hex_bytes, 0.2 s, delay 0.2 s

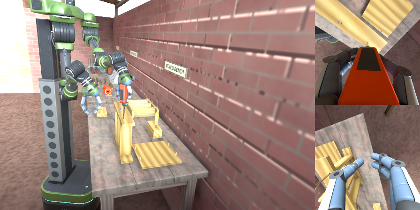R -327 403 1022, 6 99 -11, -99 4 -15, 16, tips 0 -17 146, 12 16 147, -12 16 147. L -167 349 1122, 1 100 2, 77 0 -64, 35, tips 0 26 144, 12 -26 146, -12 -25 146. Base. Camera 745, 3 31 95, 100 -8 0

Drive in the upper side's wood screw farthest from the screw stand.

800800800800800800DFA8008008008008008008008008008017FC811800800800D5D800800800800800800800800800800800800
